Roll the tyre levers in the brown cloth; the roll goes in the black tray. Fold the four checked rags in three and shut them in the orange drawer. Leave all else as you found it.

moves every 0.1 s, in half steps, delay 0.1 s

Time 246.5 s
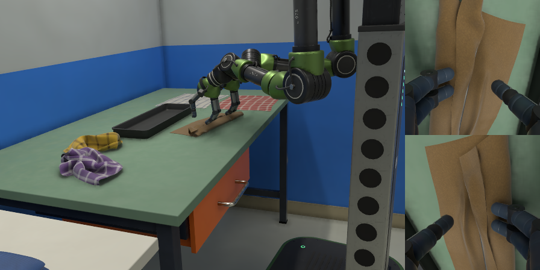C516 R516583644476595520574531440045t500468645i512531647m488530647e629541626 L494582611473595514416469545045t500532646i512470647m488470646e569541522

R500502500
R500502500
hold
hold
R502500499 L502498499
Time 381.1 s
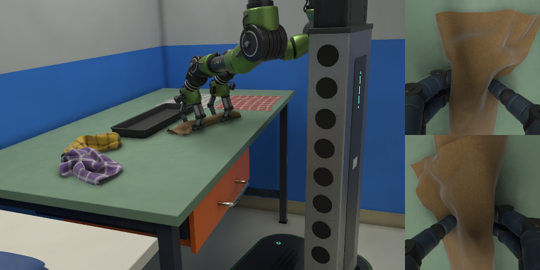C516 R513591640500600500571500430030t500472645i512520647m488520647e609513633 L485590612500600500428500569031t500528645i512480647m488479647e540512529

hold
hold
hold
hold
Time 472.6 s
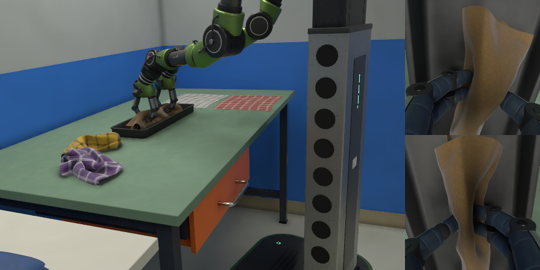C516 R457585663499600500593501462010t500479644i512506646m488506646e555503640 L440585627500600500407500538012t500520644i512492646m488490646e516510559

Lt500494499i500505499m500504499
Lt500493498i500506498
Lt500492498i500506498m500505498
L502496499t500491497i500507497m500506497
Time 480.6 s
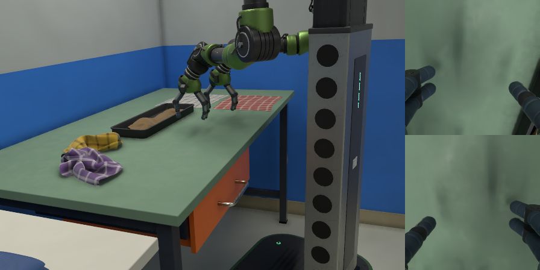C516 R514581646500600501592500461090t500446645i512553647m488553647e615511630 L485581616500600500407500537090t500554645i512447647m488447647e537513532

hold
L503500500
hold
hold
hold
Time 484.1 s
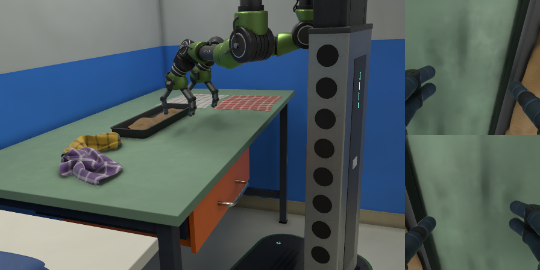C516 R493578652500600500593500462090t500446645i512553647m488553647e596513632 L471578620500600500408500538090t500554645i512447647m488447647e534513540

R407496529 L429498515
R407496529 L427496516
R407496529 L426496515
R407498529 L426498515
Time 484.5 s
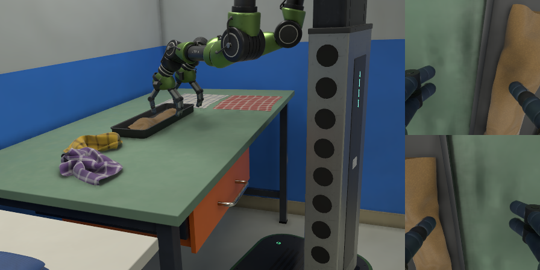C516 R478577656501600500593500462090t500446645i512553647m488553647e580512635 L459578623500600500408500538090t500554645i512447647m488447647e528513547

R410502529 L427502516
R414506528 L429506518
R426512527 L436510517
R438514523 L446512515
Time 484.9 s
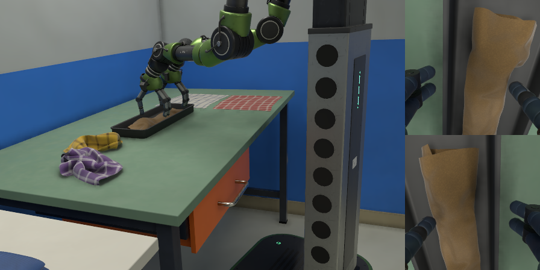C516 R463578661501600500593499462090t500446645i512553647m488553647e564507638 L446578625500600499408500538090t500554645i512447647m488447647e521512554

R457512516 L461512511
R473508510 L475508506
R486504505 L488504504
L496500501
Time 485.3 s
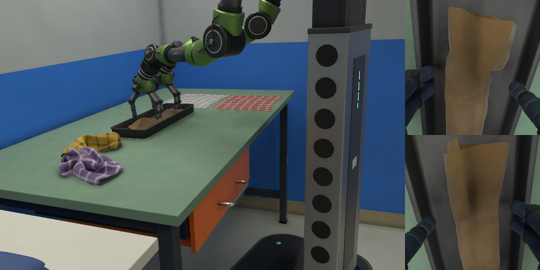C516 R455581664501600500593500462090t500446645i512553647m488553647e554502640 L439581627500600499408500538090t500554645i512447647m488447647e516511559

hold
R502498499
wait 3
R502500499 L503500500
R502504499 L503504500
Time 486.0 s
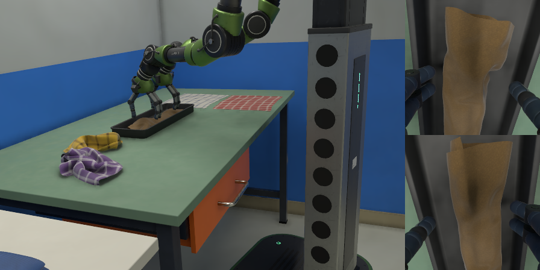C516 R454581664500600500593500462090t500446645i512553647m488553647e553502641 L439581627500600500408500538090t500554645i512447647m488447647e515510560

R502508499 L502508499
R503510500 L502510499
R503512500 L502512499
R503514500 L502514499
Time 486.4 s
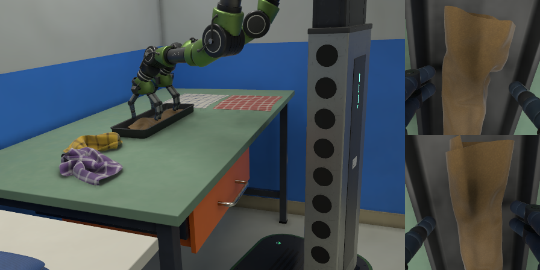C516 R454582664500600500593500462090t500446645i512553647m488553647e552502641 L439582627500600500408500538090t500554645i512447647m488447647e515510560

R502514499 L502514499
R502514499 L502514499
R502514499 L502514499
R503514500 L503514500
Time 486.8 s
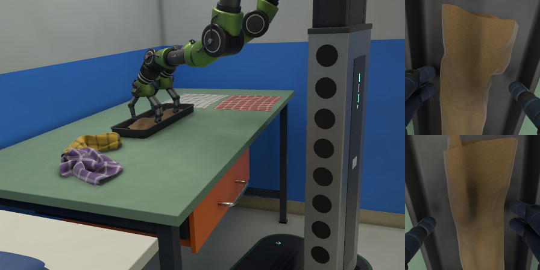C516 R454585664500600500593500462090t500446645i512553647m488553647e551501641 L439585627500600500408500538090t500554645i512447647m488447647e515510560

R503514500 L503514500
R503512500 L503514500
R502512499 L502514499
R502512499 L502512499
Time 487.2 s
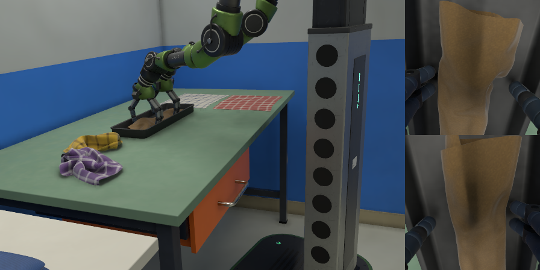C516 R455587664500600500593500462090t500446645i512553647m488553647e550500641 L439587627500600499408500538090t500554645i512447647m488447647e514510561

R502512499 L502512499
R502510499
L502506499
R502502499
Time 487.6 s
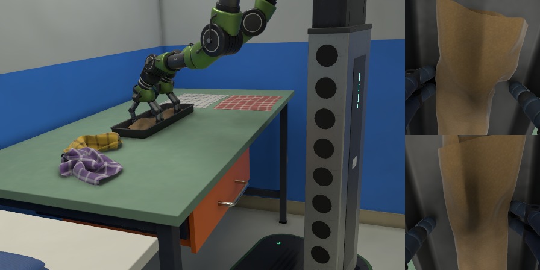C516 R454589664500600500593500462090t500446645i512553647m488553647e549500641 L439589627500600499408500538090t500554645i512447647m488447647e514510561

hold
hold
R503498500
hold
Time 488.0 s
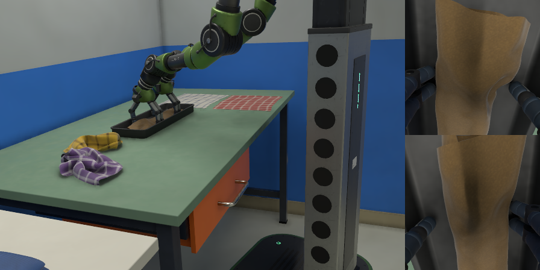C516 R454590664500600500593500462090t500446645i512553647m488553647e549500641 L439590627500600500408500538090t500554645i512447647m488447647e514510561

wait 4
R502500499
R502502499 L503500500
R502502499
R502502499
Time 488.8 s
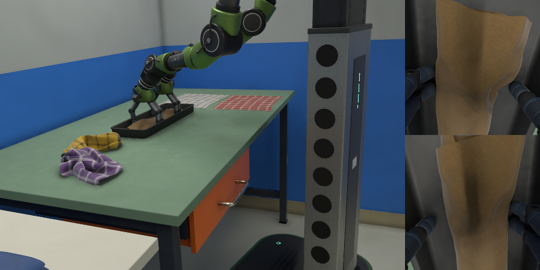C516 R454590664500600500593500462090t500446645i512553647m488553647e549499641 L439590627500600500408500538090t500554645i512447647m488447647e514510561

R503502500
R503504500 L502500499
hold
L500500500
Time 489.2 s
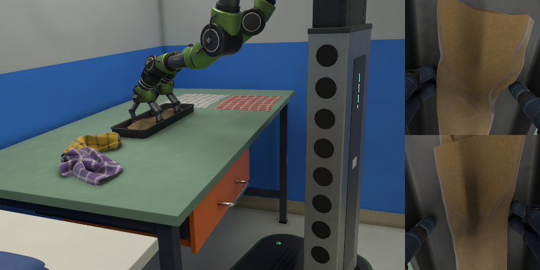C516 R454590664500600500593500462090t500446645i512553647m488553646e548499642 L439590627500600500408500538090t500554645i512447647m488447647e514510561

Ri500499500
hold
Rm500499500
hold
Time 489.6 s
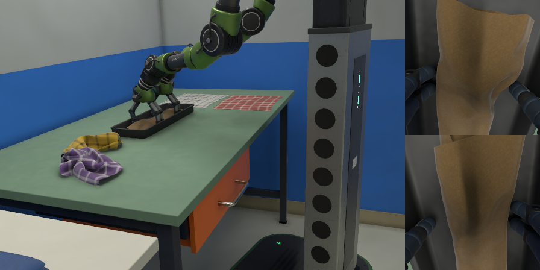C516 R454590664501600500593499462091t500446645i512554646m488553646e548499642 L439590627500600500408500538090t500554645i512447647m488447647e513510561

R504502499t500509500i500491500m500491500 Lt500491500i500508500m500508500
Rt500512500i500487500m500487500 Lt500487500i500512500m500512500
Rt500512500i500487500m500487500 Lt500488500i500512500m500512500
R504500499t500512500i500487500m500487500 Lt500488500i500512500m500512500
Rt500512500i500488500m500488500 Lt500488500i500512500m500512500
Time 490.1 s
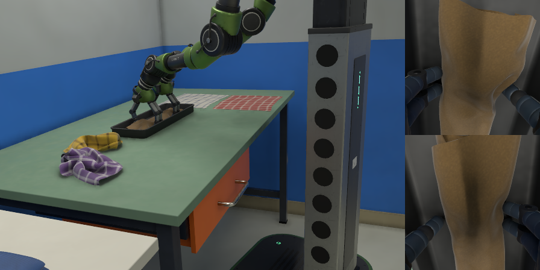C516 R454590664500600500593500462069t500457645i512543646m488543646e548499642 L439590627500600500408500538067t500542645i512458647m488457647e513510561

Rt500512500i500488500m500488500 Lt500488500i500512500m500512500
R502502499t500512500i500488500m500488500 Lt500488500i500512500m500512500
Rt500511500i500488500m500488500 Lt500489500i500512500m500512500
R502502499t500502499i500499500m500499500 Lt500497499i500502499m500502499
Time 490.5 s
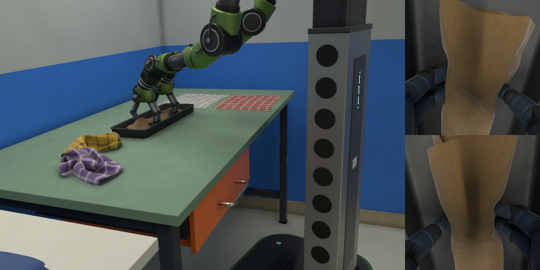C516 R454590664500600500593500462049t500467646i512533647m488533647e548499642 L439590627500600500408500538050t500533646i512466647m488466647e513510561

R503502500t500508498i500495499m500495499 Lt500491498i500506499m500506499
Rt500513497i500491498m500491498 L502502499t500486497i500510498m500510498
R503500500t500514497i500489498m500489498 L502500499t500485496i500512498m500511498
hold
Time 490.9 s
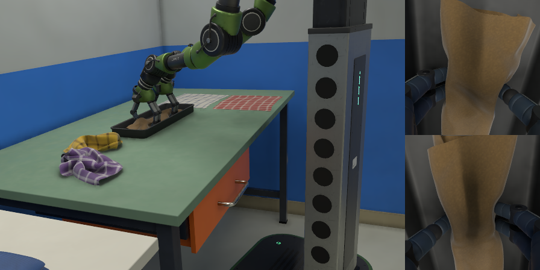C516 R454590664500600500593500462049t500467646i512533647m488534647e548499642 L439590627500600500408500538049t500533646i512466647m488466647e513510561

hold
hold
L502500499i500511498
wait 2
R503502500
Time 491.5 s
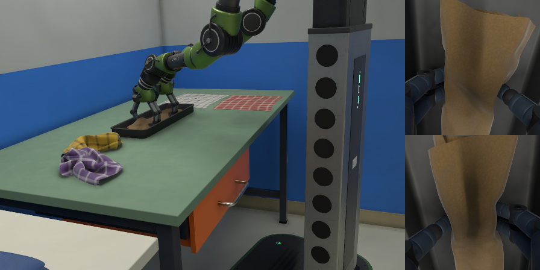C516 R454590664500600500593500462048t500468646i512533647m488534646e548499642 L439590627500600500408500538049t500532645i512466647m488466647e514510561

R500502500 L500500500
R498502501 L497500502
R497500502
R497500502 L494500502
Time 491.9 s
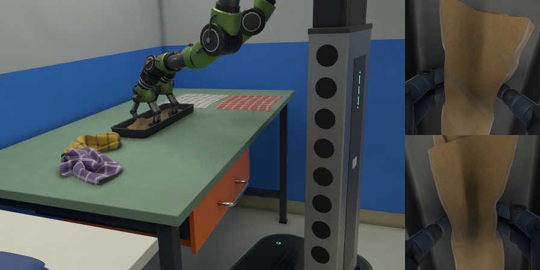C516 R454590664500600500593500462048t500468646i512533647m488534646e548499642 L439590627500600499408500538049t500532645i512466647m488466647e513510561

R495500504 L494502502
R495502504 L494500502
R495502504 L494500502
R497500502
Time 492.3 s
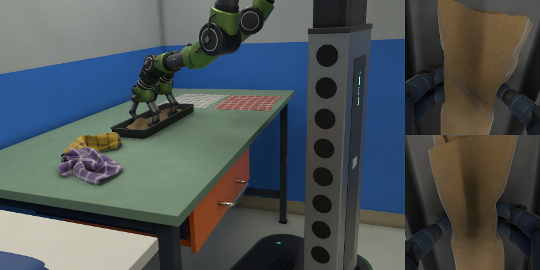C516 R453590665500600500593500462048t500468646i512533647m488534646e547498642 L438590628500600500408500538048t500532645i512466647m488466647e512509562

R497500502 L494500502
R495500504
R495500504 L494500502
R497500502
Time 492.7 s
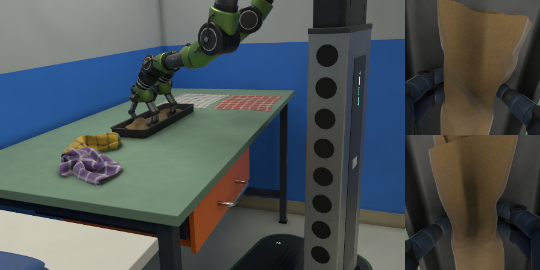C516 R452590665500600500593500462048t500468645i512533647m488534646e545497642 L437590628500600500408500538048t500531645i512466647m488466647e512509563

R498500501
hold
L500500500
R503502500
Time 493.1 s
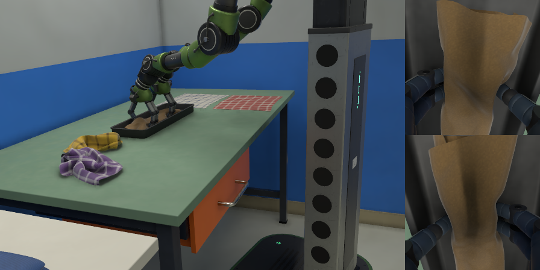C516 R452590665500600500593500462048t500468645i512533647m488534646e544497643 L436590628500600500408500538048t500531645i512466647m488466647e511509563

hold
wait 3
Ri500490498 Lt500488497
Rt500507499i500494499m500494500 Lt500493499i500507499m500507499
Rt500497500i500502500m500501500 Lt500503500i500499500m500499500
